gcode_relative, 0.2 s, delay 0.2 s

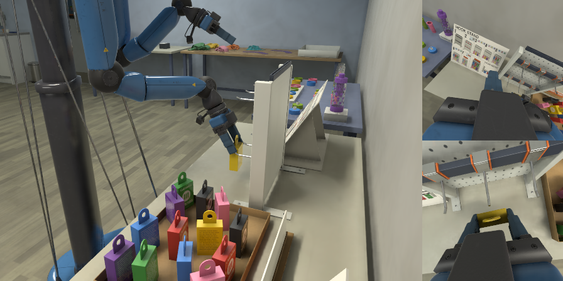R 467 -154 870, 43 -25 -87, -50 -87 0, 61. L 490 89 1198, 80 -25 -54, -25 -97 7, 0. Base. Camera 258 -1136 1301, 12 92 -38, 99 -13 0

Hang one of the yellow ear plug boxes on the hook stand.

T1 G91 G1 X0.4 Y-0.2 Z0.0 A0.0 B0.0 C0.0 S54.9
T2 G91 G1 X0.0 Y0.0 Z0.0 A0.0 B0.0 C0.0 S0.3
